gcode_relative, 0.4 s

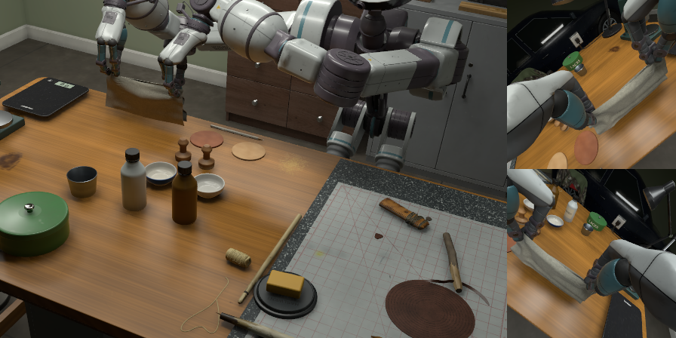R 529 -641 1062, 2 0 -100, 98 17 2, 0, tips 20 54 153, 31 63 155, 5 64 155. L 527 -446 1048, 2 0 -100, -98 19 -2, 0, tips 17 -47 154, 25 -65 155, 6 -65 155. Camera 1947 360 1840, -78 -31 -54, -40 91 6

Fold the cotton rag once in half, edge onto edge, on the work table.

T1 G91 G1 X0.0 Y0.3 Z0.5 A0.0 B0.7 C0.1 S0.0
T2 G91 G1 X-0.4 Y0.9 Z0.5 A0.1 B0.2 C0.0 S0.0
